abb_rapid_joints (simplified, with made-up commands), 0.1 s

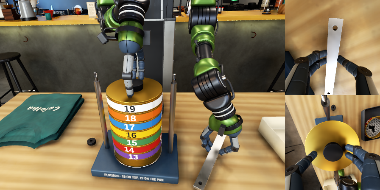R joints -27 20 95 -18 -82 -153, 581 -2 278, -5 0 -100, -100 5 5, 72, tips 0 -48 145, 12 41 147, -12 41 147. L joints -3 16 60 -36 -67 -104, 548 254 28, -11 -4 -99, 46 88 -9, 21, tips 0 19 144, 12 -20 146, -12 -20 146. Torso joints 791. Base. Camera 1022 82 485, -87 -12 -48, -12 99 -3
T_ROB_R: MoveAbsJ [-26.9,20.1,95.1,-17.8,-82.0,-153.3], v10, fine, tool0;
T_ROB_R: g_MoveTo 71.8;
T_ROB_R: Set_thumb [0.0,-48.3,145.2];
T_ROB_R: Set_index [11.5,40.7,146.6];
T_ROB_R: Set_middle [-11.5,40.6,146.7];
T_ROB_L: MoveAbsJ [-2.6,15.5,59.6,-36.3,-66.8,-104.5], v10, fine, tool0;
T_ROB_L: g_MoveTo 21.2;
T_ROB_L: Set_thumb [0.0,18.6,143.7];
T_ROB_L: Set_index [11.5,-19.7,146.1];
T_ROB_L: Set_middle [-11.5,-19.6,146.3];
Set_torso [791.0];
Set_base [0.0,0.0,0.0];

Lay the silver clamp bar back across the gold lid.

T_ROB_R: MoveAbsJ [-26.6,19.4,100.5,-17.9,-86.0,-154.6], v300, fine, tool0;
T_ROB_R: g_MoveTo 60.4;
T_ROB_R: Set_thumb [0.0,-37.3,145.2];
T_ROB_R: Set_index [11.5,35.7,146.6];
T_ROB_R: Set_middle [-11.5,35.6,146.8];
T_ROB_L: MoveAbsJ [-3.3,13.7,68.7,-34.8,-71.6,-109.8], v400, fine, tool0;
T_ROB_L: g_MoveTo 6.2;
T_ROB_L: Set_thumb [0.0,-12.1,126.9];
T_ROB_L: Set_index [11.5,8.2,134.1];
T_ROB_L: Set_middle [-11.5,9.3,133.4];
